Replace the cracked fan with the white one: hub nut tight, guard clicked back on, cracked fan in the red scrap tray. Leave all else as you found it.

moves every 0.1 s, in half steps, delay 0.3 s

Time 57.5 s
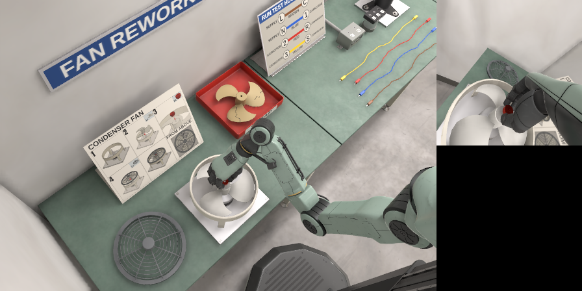C562 R521808375500600499411500454019t519537649i528575650m505575650r484570646e597792338

R500508503
R500508500t502515495
R500508500
R500508500500506500500
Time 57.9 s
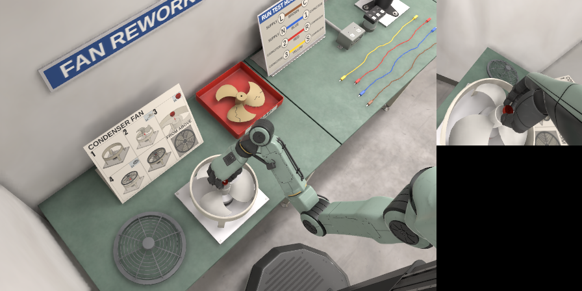C562 R521809375500600500411500454019t519537649i528575650m505575650r484570646e597792338

R499504501500536500500
R499502501500566500500
R499502499503578500500
R497504500503582500500
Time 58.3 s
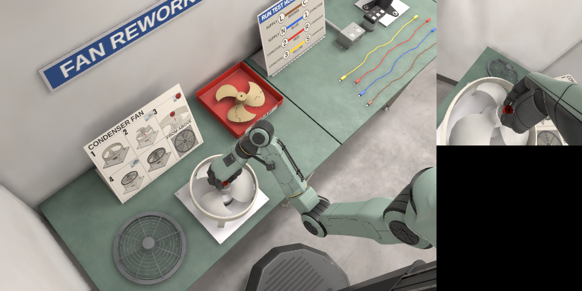C562 R521811375500600500411500455019t520537648i528575650m506575650r484570646e598792337

R499502501500580500500
R499502501500576500500
R499502501503574500500
R499502501503572500500
